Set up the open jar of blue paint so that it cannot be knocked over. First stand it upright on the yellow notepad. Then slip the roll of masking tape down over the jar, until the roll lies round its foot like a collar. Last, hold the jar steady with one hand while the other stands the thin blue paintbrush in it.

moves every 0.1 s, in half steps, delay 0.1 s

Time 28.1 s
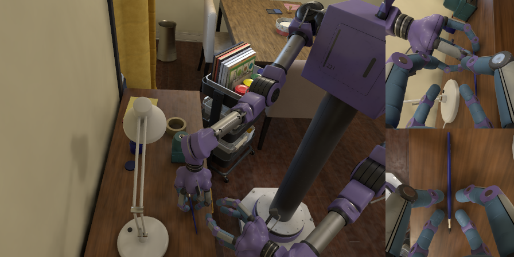C543 R518728394502599486418509557036t500472678i528500679m500528678r472500678 L538707371429517568568541561060t500540679i540500679m500460679r460500679

hold
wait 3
R502504500t500506500i495500500m500495500r505500500
hold
Rt500506500i495500500m500495500r505500500
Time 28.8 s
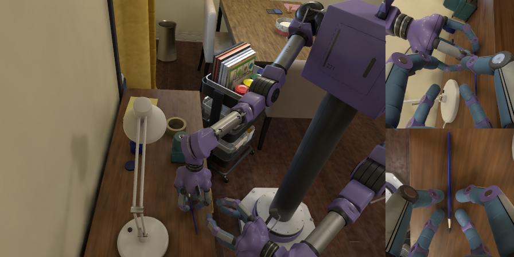C543 R518728394502599486418509557034t500474679i527500679m500527679r473500679 L538707371429517568568541561060t500540679i540500679m500460679r460500679

Rt500506500i495500500m500495500r505500500
R500504500t500506500i495500500m500495500r505500500
Rt500506499i495500500m500495500r505500500
R500504500t500506499i495500500m500495500r505500500
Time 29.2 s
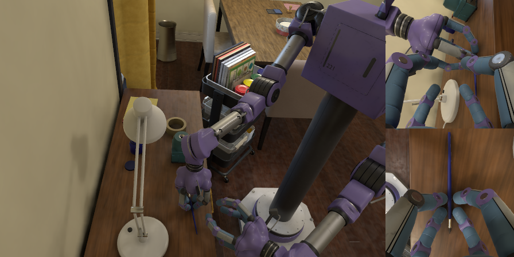C543 R518728394502599486418509557019t500482679i521500679m500520679r480500679 L538707371429517568568541561060t500540679i540500679m500460679r460500679

R502504500t500505500i495500500m500495500r505500500
Rt500504500i494500500m500495500r505500500
R502504498t500505500i494500499m500495500r505500500
Rt500505500i494500500m500495500r505500500
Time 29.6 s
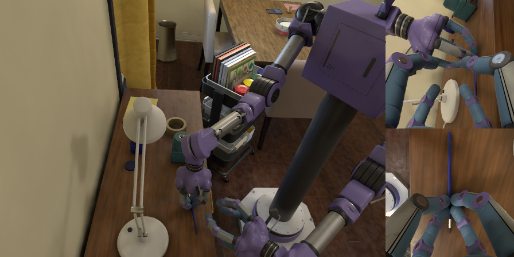C543 R518728394502599486418509557006t500488679i515500679m500514679r486500679 L538707371429517568568541561060t500540679i540500679m500460679r460500679

Rt500501500i494500500m500501500r500500499
R500506500t500500499i493500499r500500499
Rt500505498i495500497m500495498r505500498
Rt500508496i492500494m500490496r510500496
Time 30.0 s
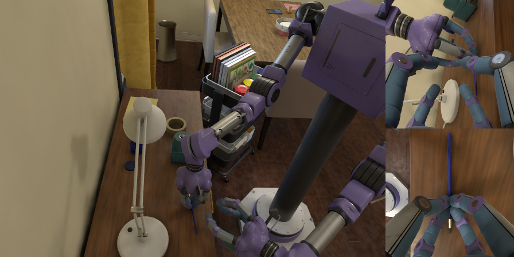C543 R518728394502599486418510557004t500489680i511500681m500513679r486500679 L538707371429517568568541561060t500540679i540500679m500460679r460500679

hold
Ri491500494
Rt500508496i490500494m499491495r510499495
Ri489500494
R500500500
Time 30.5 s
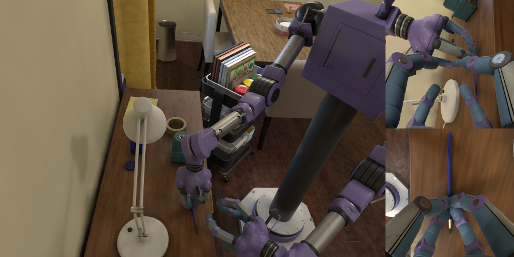C543 R518728394502599486418510557001t500491679i512500680m501511679r488501679 L538707371429517568568541561060t500540679i540500679m500460679r460500679

R500490500i489499494
R500478502i489500494m499490495
R496470504498496502500
R491474507494488503500
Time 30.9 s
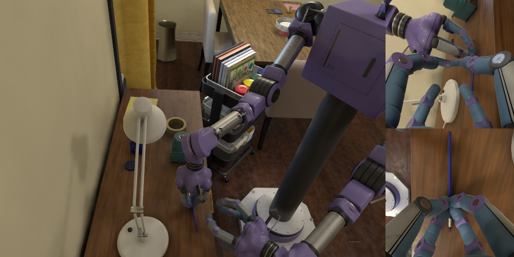C543 R518726394502599486418510556000t500491680i512500680m500511679r488501679 L538707371429517568568541561060t500540679i540500679m500460679r460500679

R485484513487480507500
R484492521483476509500
R486494523479474508500
R486492523479472506500
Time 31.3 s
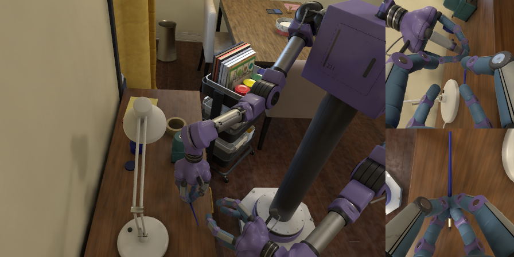C543 R515722397500598478411510545000t500491680i512500680m500511679r488501679 L538707371429517568568541561060t500540679i540500679m500460679r460500679

R488492521481472506500
R490490519483472507500 L498500502496502502500
R495488518483472507500 L498498506487506507500
R495484516483472507500 L497504512481508508500
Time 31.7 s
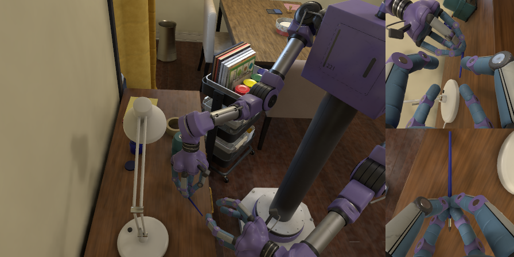C543 R513720400500594466404510527000t500491680i512500680m500511679r488501679 L538707371429517568568541561060t500540679i540500679m500460679r460500679

R495482512483470507500 L501520516479510506500
R497488508488476505500 L505524516486508505500
R498494504
L502502502498502500500
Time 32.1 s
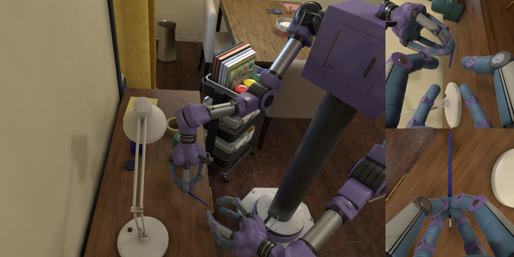C543 R512716403504589455400506504000t500491680i512500680m500511679r488501679 L538710374432523570569553550060t500540679i540500679m500460679r460500679

hold
L498500500
hold
L498500504t500495500i495500500m500505500r505500500
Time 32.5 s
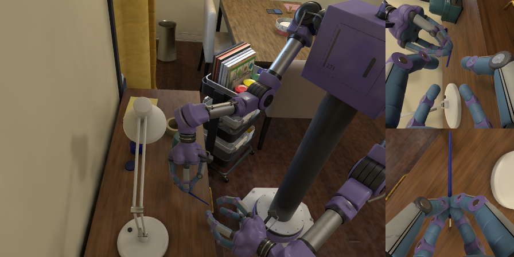C543 R512716403504589455400506503000t500491680i512500680m500511679r488501679 L538710374433523571570553549060t500540679i540500679m500460679r460500679

L484496519494498498500
L469496536491498493500t500495500i495500500m500505500r505500500
L463500541t500495500i495500500m500505500r505500500
L465508537t500495500i495500500m500505500r505500500
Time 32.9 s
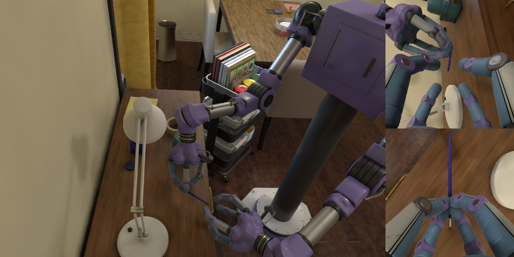C543 R512716403504589455400506503000t500491680i512500680m500511679r488501679 L535710378433527569570553547050t500535679i535500679m500465679r465500679

L471512530t500495500i495500500m500505500r505500500
L474508526t500495500i494500500m500506500r506500500
L485506515t500495500i494500500m500506500r506500500
Lt500495500i494500500m500506500r506500500
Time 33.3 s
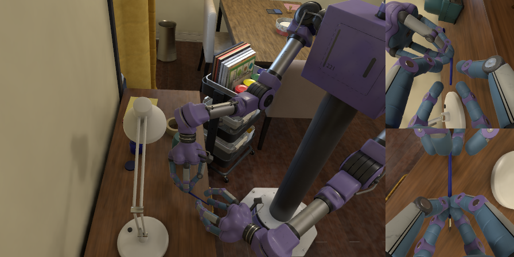C543 R512716403504589455400506503000t500491680i512500680m500511679r488501679 L528712385433528569571553547038t500529679i529500679m500471679r471500679

Lt500495500i494500500m500506500r506500500
Lt500495500i494500500m500506500r506500500
Lt500495500i494500500m500506500r506500500
Lt500495500i494500500m500506500r506500500
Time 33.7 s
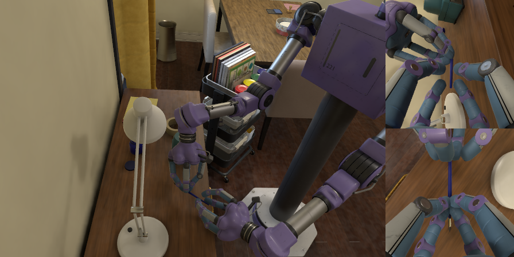C543 R512716403504589455400506503000t500491680i512500680m500511679r488501679 L528712385433528569571553547025t500522679i522500679m500477679r478500679

Lt500495500i494500499m500506499r506500499
Lt500495500i493500499m500507499r507500499
Lt500495500i494500500m500506500r506500500
Lt500495500i495500500m500505500r505500500
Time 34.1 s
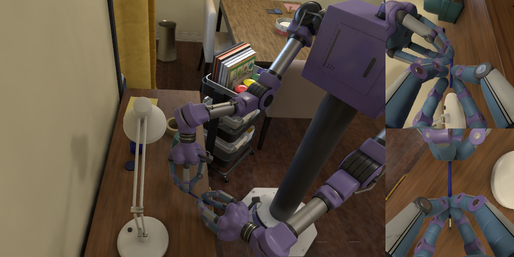C543 R512716403504589455400506503000t500491680i512500680m500511679r488501679 L528712385433528569571553547012t500516679i515500679m500485679r485500679

Lt500494500i494500500m500506500r501500500
Rm500490494 Lt500500499i495500499m500507499r500500499
Lt500496497i493500496m500507496r507500496
Lt500490494i486500491m500514490r517500491
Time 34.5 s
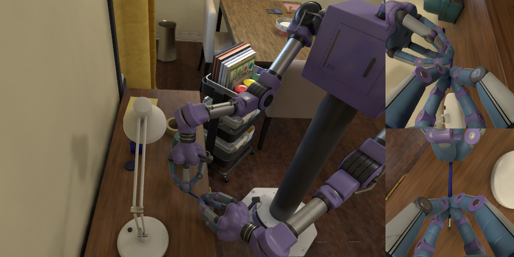C543 R512716403504589455400506503000t500491679i512500680m500511679r488501679 L528712385433528569571553547004t500512680i512500681m500488681r486500680

Lt500484491i480500486m500520486r524500486
Lt500484490i479500486m499521486r524501485
Li479501486m499521486
R500502502t500502497i495500495m499496496r505499496
R498502504t500479502i517500501m499518501r483499501
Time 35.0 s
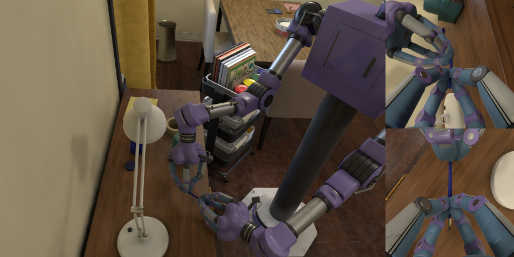C543 R512716403504589455400506503000t500491679i512500680m501511679r488501679 L528712385433528569571553547001t500511678i510499679m500490679r489499679

R495494510t500454503i533500500m499539501r466499500 Lt500485491
R495476518t500453500i546500500m500543501r452500500
R482458523498502502500t500471498i537500500m500537500r463500500
R464446523498506506500t500487497
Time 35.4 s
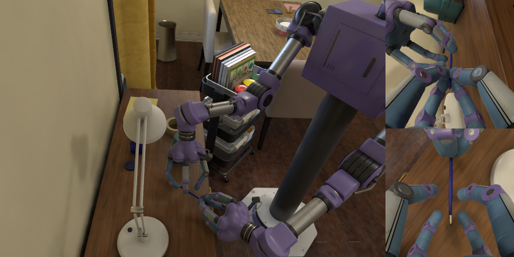C543 R511714405504589455400506503070t500452682i539500680m500541680r460500679 L528712385433528569571553547001t500511678i510499679m500490679r489499679

R442444527497510512500 L496494500494504498500
R425452534501514514500 L492480499486510497500
R418466545505514514500 L486466499480516494500
R417476555511512515500t500499500 L484460501474520494500
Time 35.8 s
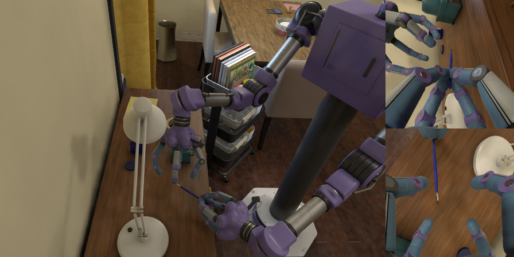C543 R500703411495588454400499510103t500439679i561500679m500562679r439500679 L527711385436532570573554542001t500511678i510499679m500490679r489499679

R422482566515512513500 L484454501473520492500i479502486m498521486r523502485
R426488572515512511500 L484452501473520492500
R429490576515512509500 L484452499473520492500
R433494579517512507500 L486450501471520492500
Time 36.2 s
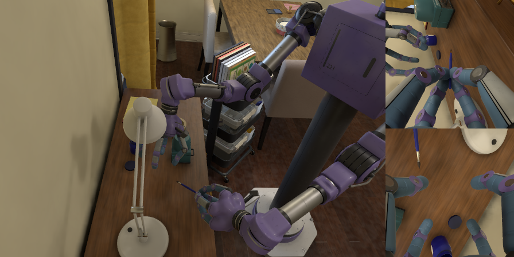C543 R482699425483591463402489518104t500438679i561500679m500562679r439500679 L524702385448548570580556521001t500511679i510499679m500490679r489500679

R435496581517514507500 L488446503471520492500
R437500583515516507500 L488444503471520492500
R439506585516516505500 L486442505471520492500
R443510584514516505500 L488440505471518492500
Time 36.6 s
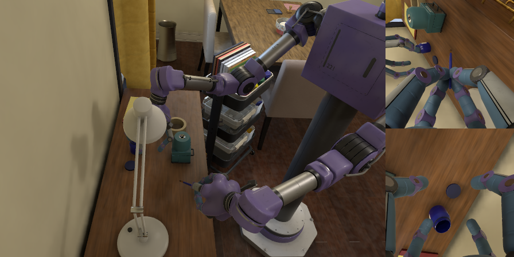C543 R468698443475594476405482526104t500438679i561500679m500562679r439500679 L522692385461565565584553497001t500511679i510499679m500490679r489500679

R452524574510516505500 L489438507470518494500i479503486m498520487
R463542555504516504500 L489436509470518494500
R477540532500512504500 L489432509471518492500
R491522515 L491430511471518492500
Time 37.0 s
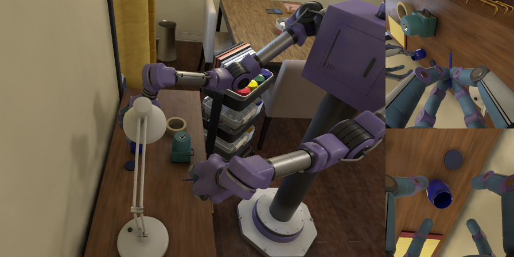C543 R458703458471594485409477535104t500438679i561500679m500562679r439500679 L520679386472580554585546475001t500511679i510499679m500490679r489500679

L493428513470518494500
L493428515470518494500
L493428515470516494500
L495428516470514496500
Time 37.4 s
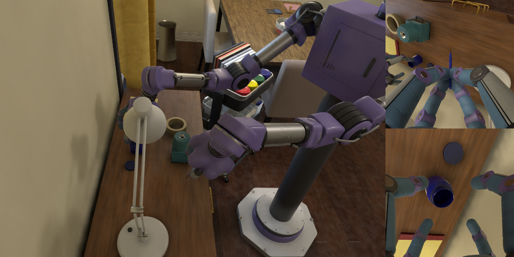C543 R456706460469594486410476537104t500438679i561500679m500562679r439500679 L519666388481590540583536458001t500511679i510500679m500490679r489500679

L497444512478512496500
L500472506
hold
L500502500500500500500i479504486m497520487r523503485
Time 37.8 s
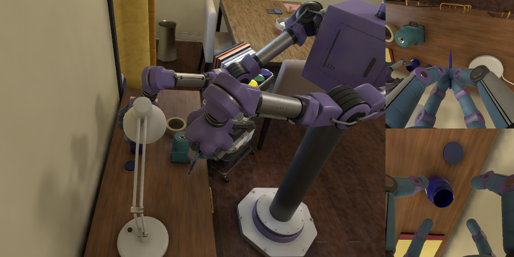C543 R456706460469594486410476537104t500438679i561500679m500562679r439500679 L518653390487596525579525444001t500511679i510499679m500490679r489500679

hold
R500504500t500505500i494500500m500494500r505500500
R504530500
R508558501t500505500i494500500r505500500
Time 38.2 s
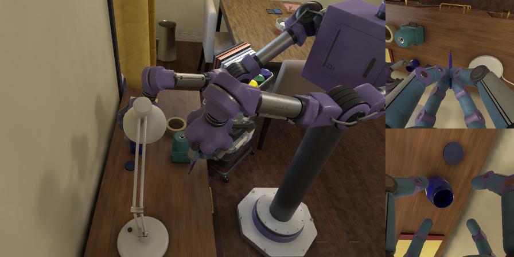C543 R456706460469594486410476537103t500439679i560500679m500561679r439500679 L518653390488596525579525444001t500511679i510500679m500491678r489500679

R508568503t500505500i494500500m500494500r506500500
R504560500t500505500i494500500m500494500r506500500
R500546500t500505500i494500500m500494500r506500500
R500536500t500505500i494500500m500494500r506500500 Lt499484490i480504486m497519487
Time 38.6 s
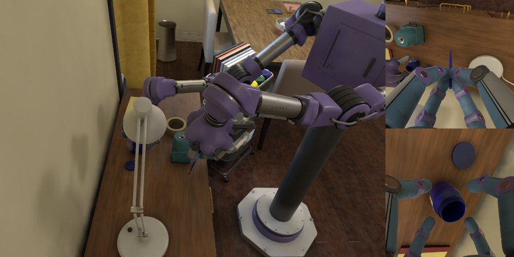C543 R457717460469594486410476537090t500445679i553500679m500555679r445500679 L518653390488596525579525444001t500511679i510500679m500491678r489500679

R500520502t500505500i494500500m500494500r506500500
Rt500505500i494500500m500494500r506500500
R500500500t500505500i494500500m500494500r506500500 Lt499484490i480505487m497518488
Rt500505500i494500500m500494500r506500500
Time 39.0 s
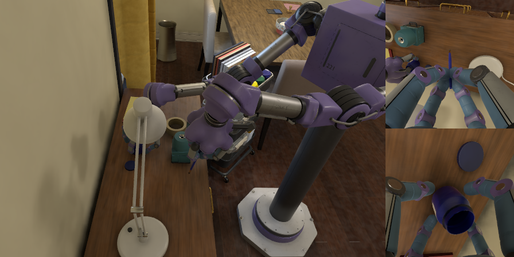C543 R458724460469594486410476537075t500453679i545500679m500547679r453500679 L518653390488596525579525444001t500511679i510500678m500491678r489500679

Rt500505500i494500500m500494500r506500500
Rt500505500i494500500m500494500r506500500
Rt500505500i494500500m500494500r506500500
Rt500505500i499500499m500499499r501500499
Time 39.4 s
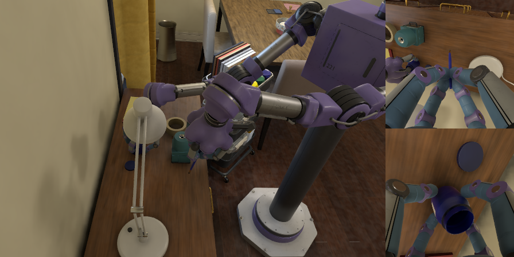C543 R458724460469594486410476537062t500459679i539500680m500541680r460500679 L518653390488596525579525444001t500511679i510500678m500491678r489500679

Rt500502500
Rt500505498i489500496m500489496r510500496
Rt500510496i481500493m500480493r518500494
Rt500514494i475500490m501475490r524500491
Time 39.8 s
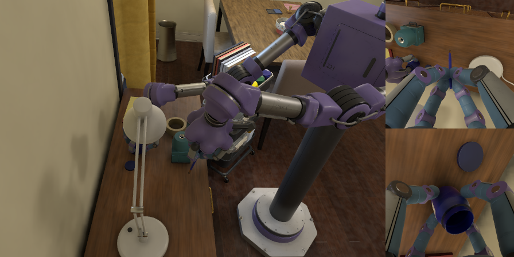C543 R458724460469594486410476537058t500462679i538500679m500540679r461500679 L518653390488596525579525444001t500511679i510500678m500491678r489500679

Ri477501490m501477491 Lt499484490m497517489r524502485
Rm501479491r522502490
hold
hold
R500490500
